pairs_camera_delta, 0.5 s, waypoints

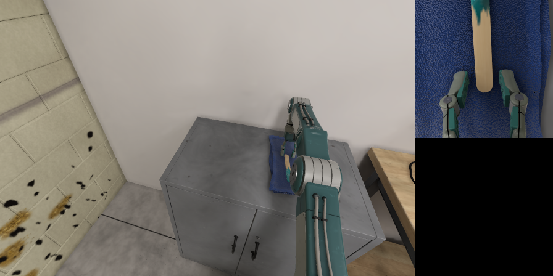R 337 69 784, -9 95 28, -97 -15 17, 31. Base. Camera 612, 0 -76 -65

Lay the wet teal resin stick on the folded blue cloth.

position x=-2 y=-18 z=-40 rotation rx=+0.4 ry=+0.0 rz=+0.0 grip=+6 | base forward=+0 left=+0 turn_left=+0.0
